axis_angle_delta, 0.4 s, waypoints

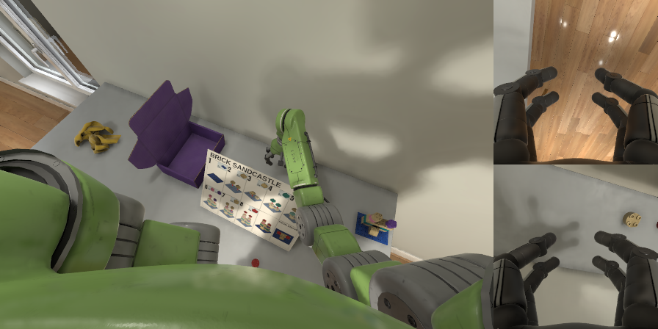R 510 -52 136, -1 0 -100, 2 100 0, 46, tips 19 -31 146, 18 31 147, -18 30 147, -18 -31 146. L 36 506 221, 0 0 -100, -100 0 0, 46, tips 18 31 147, 18 -31 147, -18 -31 147, -18 31 147. Base. Camera 93 13 882, 45 8 -89, 17 -98 0

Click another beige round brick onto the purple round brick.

right position: 0.7 13.1 -4.1; rotation: 0.00 0.01 1.00 17.2; gripper: 4.6; index: 0.0 0.0 0.0; middle: 0.0 0.0 0.0; ring: 0.0 0.0 0.0
left position: 0.1 0.0 0.0; rotation: 0.92 0.38 -0.10 0.1; gripper: 4.6; thumb: 0.0 0.0 0.0; index: 0.0 0.0 0.0; middle: 0.0 0.0 0.0; ring: 0.0 0.0 0.0
base: 0.0 0.0 0.0
